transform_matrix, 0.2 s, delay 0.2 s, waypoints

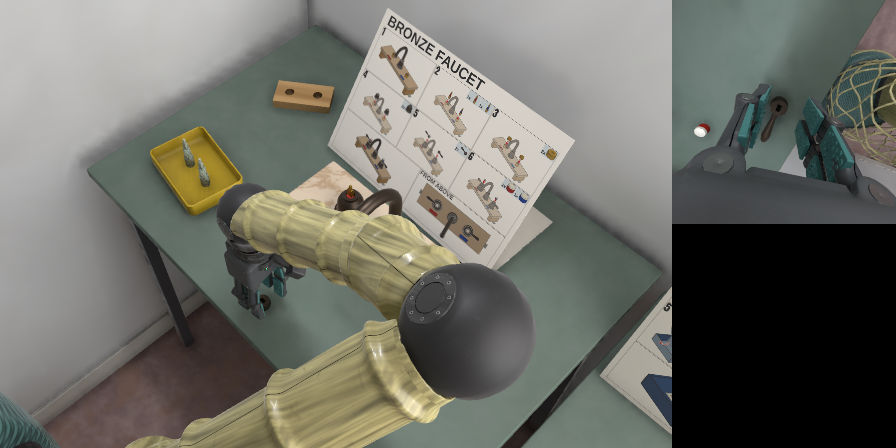R 516 -257 58, -1 0 -100, -92 38 1, 42. Camera -14 -563 1129, 54 18 -82, 29 -96 -1
matrix: -0.383 -0.924 -0.007 0.516 -0.924 0.383 0.004 -0.257 -0.001 0.008 -1.000 0.058; gripper: 0.042

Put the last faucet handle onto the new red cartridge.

matrix: -0.492 -0.871 -0.002 0.524 -0.871 0.491 0.003 -0.252 -0.002 0.003 -1.000 0.047
